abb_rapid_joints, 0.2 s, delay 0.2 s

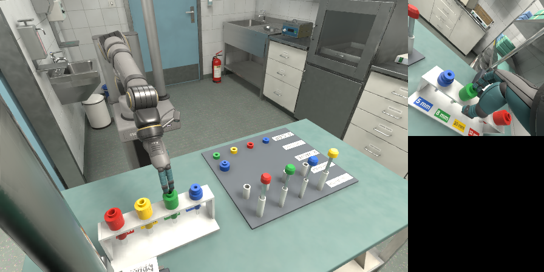R joints 13 37 18 72 -20 36 19, 654 1 176, 1 4 -100, 99 -12 0, 45, tips 12 11 104, 18 68 106, 4 69 107. Torso joints 573. Base. Camera 1063 -58 595, -76 31 -58, 40 92 -3
MoveAbsJ [12.8,37.0,18.3,72.1,-20.4,36.0,18.6], vmax, fine, tool0;
g_MoveTo 44.5;
Set_thumb [12.5,11.0,104.3];
Set_index [17.6,67.8,105.8];
Set_middle [3.7,68.6,107.2];
Set_torso [572.6];
Set_base [0.0,0.0,0.0];

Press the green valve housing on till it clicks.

MoveAbsJ [12.9,36.5,18.8,71.1,-19.9,37.9,18.1], vmax, fine, tool0;
g_MoveTo 67.4;
Set_thumb [12.5,0.8,104.3];
Set_index [17.6,77.7,105.6];
Set_middle [3.9,84.1,104.9];
